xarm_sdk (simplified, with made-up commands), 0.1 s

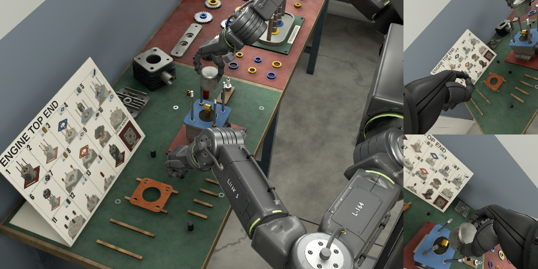R 536 -60 1073, 0 0 -100, 99 -16 0, 43, tips 13 10 105, 20 65 105, 5 66 105, -8 35 47, -18 35 43. L 457 285 1071, -1 0 -100, -96 27 1, 0, tips 28 -65 79, 24 -92 102, 5 -34 54, -8 -32 49, -18 -32 46. Base. Camera 170 928 1954, 25 -64 -73, -93 -37 1
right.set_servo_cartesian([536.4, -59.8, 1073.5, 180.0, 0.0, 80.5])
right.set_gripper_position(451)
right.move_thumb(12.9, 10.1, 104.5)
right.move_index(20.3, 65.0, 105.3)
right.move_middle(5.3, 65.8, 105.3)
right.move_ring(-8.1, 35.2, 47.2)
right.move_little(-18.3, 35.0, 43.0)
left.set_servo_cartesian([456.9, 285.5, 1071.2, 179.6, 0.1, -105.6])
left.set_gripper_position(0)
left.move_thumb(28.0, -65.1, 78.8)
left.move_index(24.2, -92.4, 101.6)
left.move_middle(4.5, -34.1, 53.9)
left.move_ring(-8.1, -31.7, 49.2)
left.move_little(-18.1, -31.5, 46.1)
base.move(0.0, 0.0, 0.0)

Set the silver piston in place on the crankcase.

right.set_servo_cartesian([537.4, -56.1, 1027.4, 179.7, -0.2, 79.3])
right.set_gripper_position(296)
right.move_thumb(14.0, 28.3, 101.5)
right.move_index(18.9, 54.7, 104.2)
right.move_middle(5.3, 56.4, 103.2)
right.move_ring(-8.2, 34.9, 47.4)
right.move_little(-18.0, 35.0, 43.0)
left.set_servo_cartesian([456.7, 284.3, 1071.6, 179.6, 0.1, -105.6])
left.move_thumb(28.0, -65.1, 78.7)
left.move_index(24.2, -93.1, 101.7)
left.move_middle(4.5, -34.1, 53.8)
left.move_ring(-8.0, -31.2, 49.3)
left.move_little(-18.0, -31.5, 46.1)
base.move(-0.1, 0.1, 0.0)
